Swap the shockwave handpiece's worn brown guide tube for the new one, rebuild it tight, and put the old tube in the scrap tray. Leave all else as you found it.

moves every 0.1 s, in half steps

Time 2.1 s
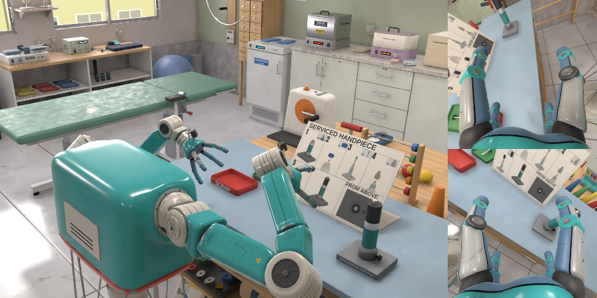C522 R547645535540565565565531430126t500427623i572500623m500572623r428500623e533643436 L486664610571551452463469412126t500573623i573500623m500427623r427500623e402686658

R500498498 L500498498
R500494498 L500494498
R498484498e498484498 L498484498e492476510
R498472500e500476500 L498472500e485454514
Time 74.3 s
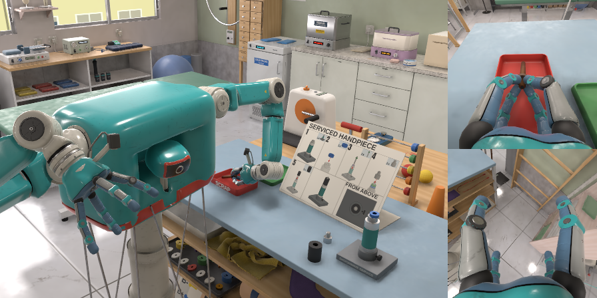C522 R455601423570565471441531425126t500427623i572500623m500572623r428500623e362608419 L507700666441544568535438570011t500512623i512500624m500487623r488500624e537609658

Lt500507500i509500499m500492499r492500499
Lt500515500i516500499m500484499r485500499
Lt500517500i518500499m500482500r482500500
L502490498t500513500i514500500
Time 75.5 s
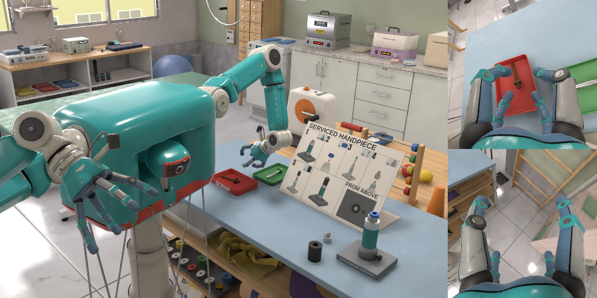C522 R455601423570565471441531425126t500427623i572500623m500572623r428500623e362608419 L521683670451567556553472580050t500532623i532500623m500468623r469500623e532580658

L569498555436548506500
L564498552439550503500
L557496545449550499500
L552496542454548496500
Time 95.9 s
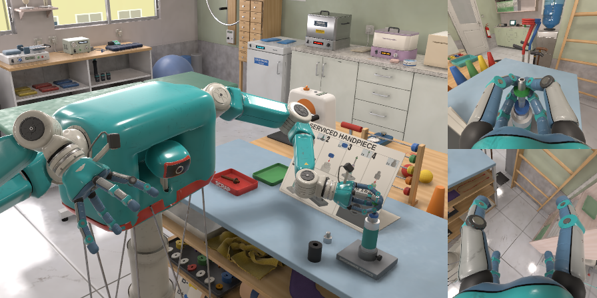C522 R455601423570565471441531425126t500427623i572500623m500572623r428500623e362608419 L608660542594513467485430430005t500509621i510500621m500490621r490500621e556625626

L502502500i486503492m499525481r522503485
L502504500i486503492m499525481r522503485
Li486503492m499525481r522503485
L502504498i486503492m499525481r522503485
L502504500i486503492m499525481r522503485
L500502500i486503492m499525481r522503486
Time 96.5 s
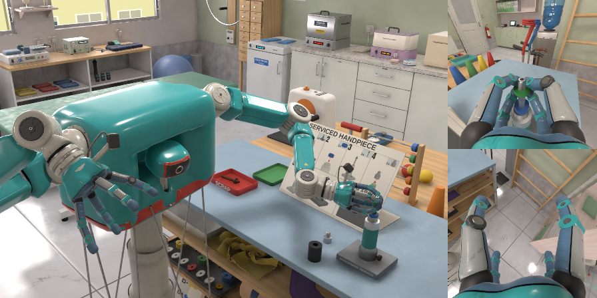C522 R455601423570565471441531425126t500427623i572500623m500572623r428500623e362608419 L608660542594512467485430431005t500509621i510500621m500490621r491500621e556625626

Li486503492m499525481r522503486
L500502500i486503492m499525481r522503485
L498502502i486503492m499525481r522503485
Li486503492m499525481r522503485
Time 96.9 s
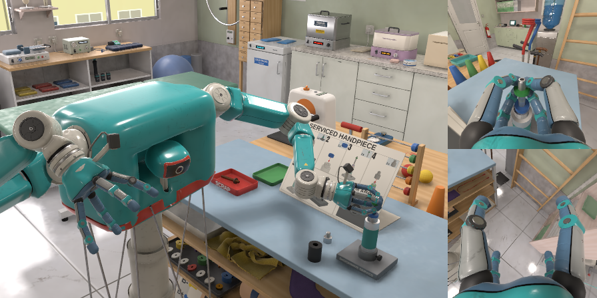C522 R455601423570565471441531425126t500427623i572500623m500572623r428500623e362608419 L607661542594513467485430430005t500509621i510500621m500490621r490500621e556625626

Li486503492m499525481r522503485
L500498500i486503492m499525481r522503485
L500500500i486503492m499525481r522503485
Li486503492m499525481r522503485
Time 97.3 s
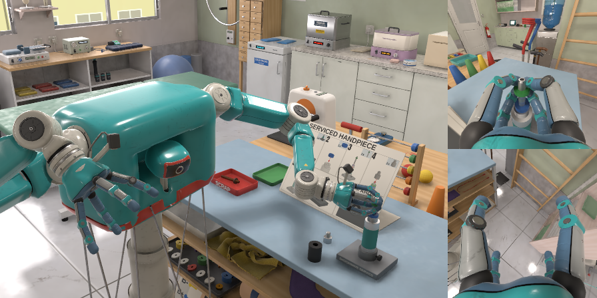C522 R455601423570565471441531425126t500427623i572500623m500572623r428500623e362608419 L608661542594513467485430431005t500509621i510500621m500490621r490500621e556626626

L500502500i486503492m499525481r522503485
Li486503492m499525481r522503485
L498502500500500498500i486503492m499525481r522503485
L500502500i486503492m499525481r522503485
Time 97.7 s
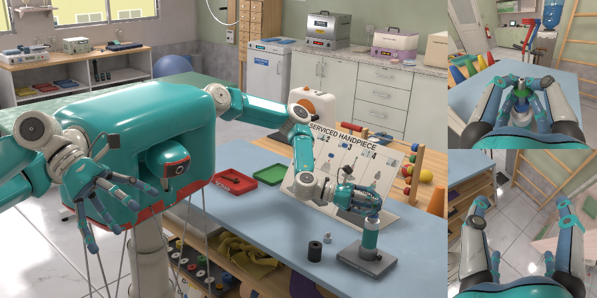C522 R455601423570565471441531425126t500427623i572500623m500572623r428500623e362608419 L607662542594512467484430431005t500509621i510500621m500490621r490500621e556626626

L500502500i486503492m499525481r522503485
Li486503492m499525481r522503485
L500500500i486503492m499525481r522503485
L500500500i486503492m499525481r522503485
L500502500i486503492m499525481r522503485
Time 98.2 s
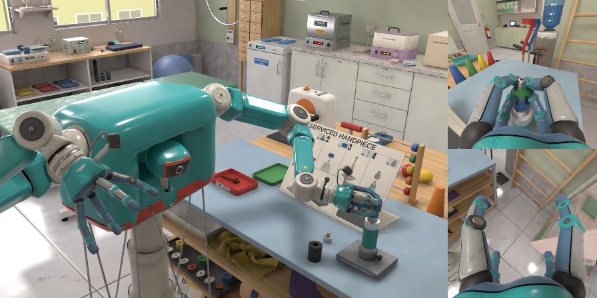C522 R455601423570565471441531425126t500427623i572500623m500572623r428500623e362608419 L607662542594512467484430431005t500509621i510500621m500490621r490500621e556627626

Li486503492m499525481r522503485
L500502500i486503492m499525481r522503485
Li486503492m499525481r522503485
L500500502498498498500i486503492m499525481r522503485
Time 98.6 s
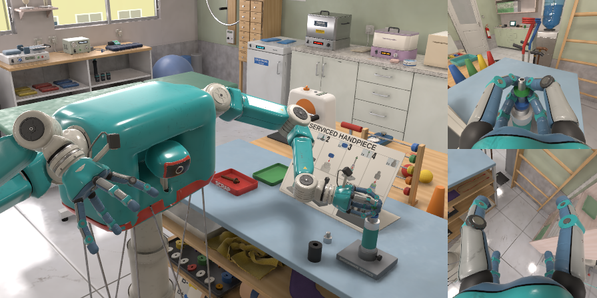C522 R455601423570565471441531425126t500427623i572500623m500572623r428500623e362608419 L607663542594512467484430431005t500509621i510500621m500490621r490500621e556627625

L500500502i486503492m499525481r522503485
L500500500i486503492m499525481r522503485
L500500500i486503492r522503485
L500502500i486503492r522503485
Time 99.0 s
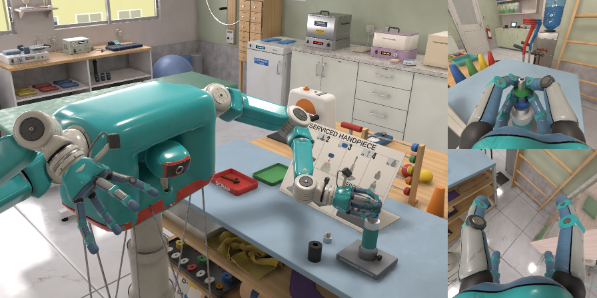C522 R455601423570565471441531425126t500427623i572500623m500572623r428500623e362608419 L607664542594511468484429431005t500509621i510500621m500490621r490500621e556628625

Li486503492r522503485
L498502500i486503492r522503486
Li486503492r522503485
L500502500i486503492r522503485
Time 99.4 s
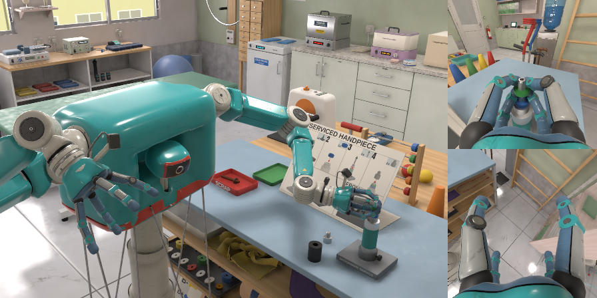C522 R455601423570565471441531425126t500427623i572500623m500572623r428500623e362608419 L607664542594510468484429431005t500509621i510500621m500490621r490500621e555628625

L500502500t500480485i486503492r522503485
Li486503492r522503485
Li486503492r522503485
L500498500i486503492r522503485
Li486503492r522503485
Li486503492r522503485
Li486503492r522503485
Li486503492r522503485
Lt500481486i487502492m499524482r521502486
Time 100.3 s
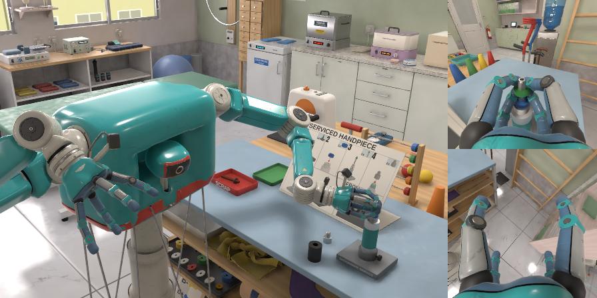C522 R455601423570565471441531425126t500427623i572500623m500572623r428500623e362608419 L607664542594511468484429431005t500509621i510500621m500490621r490500621e555628625

Lt500490494i493502496m500513492r511502494
L500498500t500501500i500500501m500500501r500500501
L500496500t500502500i501500500m500498500r498500500
L500494500t500502500i503500500m500497500r497500500
L502494500t500503499i504500499m500497499r497500499
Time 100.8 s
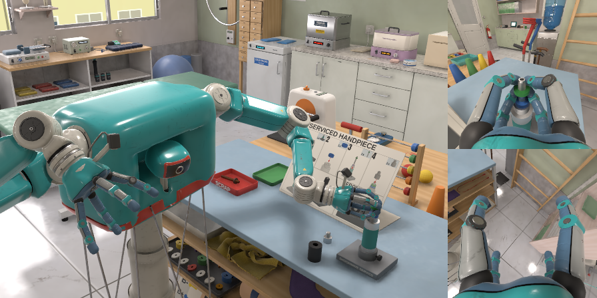C522 R455601423570565471441531425126t500427623i572500623m500572623r428500623e362608419 L607664542594511468485429431011t500512621i512500622m500487622r487500622e555628625

L500494500t500510500i510500500m500490500r490500500
L491492504t500521501i520500501m500479500r479500500
L475488509t500518502m500475500r481500501
L462488514m500477499r487500501
